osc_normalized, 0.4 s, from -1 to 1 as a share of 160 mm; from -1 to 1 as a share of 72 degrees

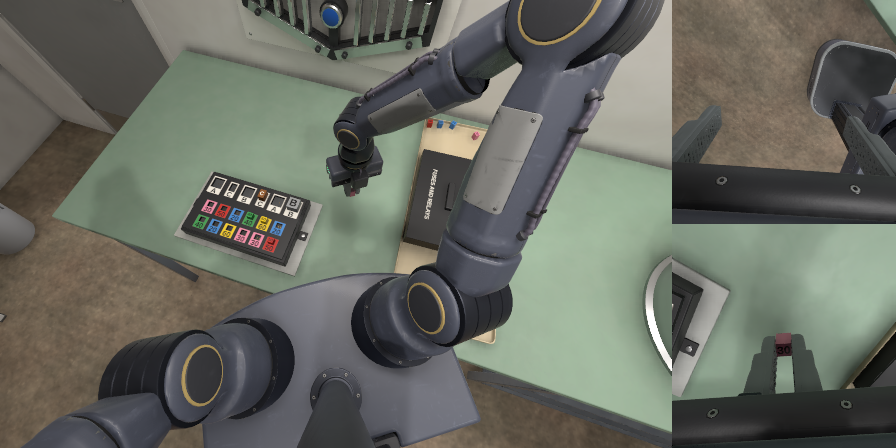R 377 -148 112, 0 0 -100, 4 -100 0, 13. L 171 460 357, 0 0 -100, 10 -99 0, 110. Base. Head -15 66. Camera 29 -15 744, 39 -10 -91, -26 -97 0

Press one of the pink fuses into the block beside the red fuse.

[-0.094, 0.669, -0.003, -0.002, 0.000, -0.211, 1.00, 0.001, 0.002, -0.001, 0.000, 0.000, 0.000, -1.00, 0.000, 0.000, 0.000, 0.000, 0.000]
